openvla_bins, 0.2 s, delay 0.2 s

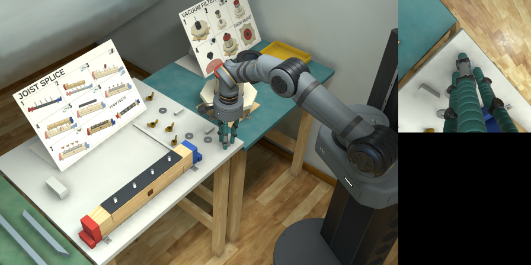R 98 32 1555, 1 72 69, 74 46 -49, 30. Base. Camera 1107, -1 -73 -69

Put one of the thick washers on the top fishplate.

122 122 117 128 128 128 38 128 128 128
